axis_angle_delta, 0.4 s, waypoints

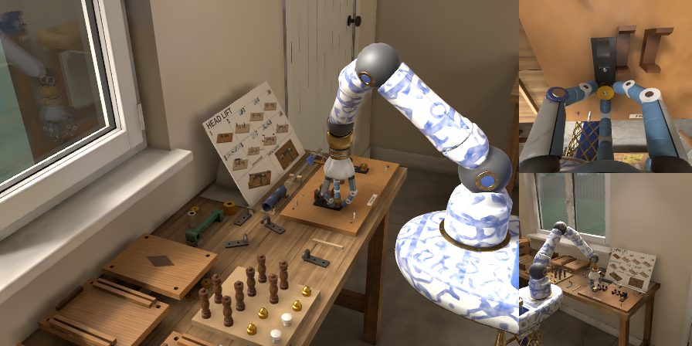R 454 -140 45, 0 0 -100, -53 -85 0, 24, tips 0 -22 147, 17 11 147, -15 9 147. Base. Camera -14 1174 893, 43 -77 -47, -88 -46 -5

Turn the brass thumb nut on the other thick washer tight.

position: 0.1 0.3 0.0; rotation: 0.00 0.01 -1.00 42.9; gripper: 0.5; thumb: 0.0 1.0 -0.4; index: -1.1 -0.7 -0.5; middle: 1.1 -0.6 -0.6
base: 0.0 0.0 0.0
